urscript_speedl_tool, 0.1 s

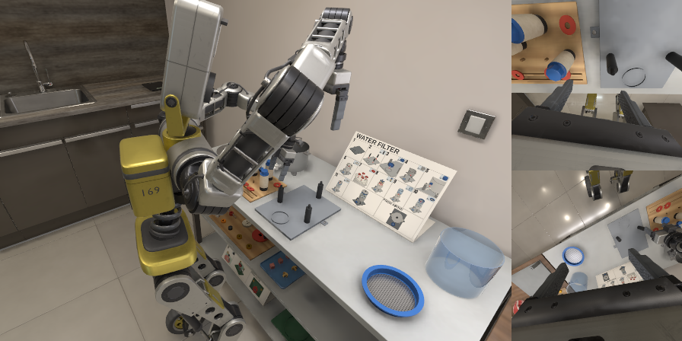R 172 253 678, 0 100 0, -40 0 92, 110. L 103 619 992, -24 97 -10, 39 0 -92, 84. Base. Camera 767, 1 53 85, 100 -3 0

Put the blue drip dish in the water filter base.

speedl(in_tool([0.000, 0.000, 0.000, 0.00, 0.00, 0.00]), a=5) # right
rq_move(0) # right
speedl(in_tool([-0.103, -0.257, 0.028, -0.02, 0.02, -0.07]), a=5) # left
rq_move(61) # left
set_base([0.000, 0.000, 0.00])
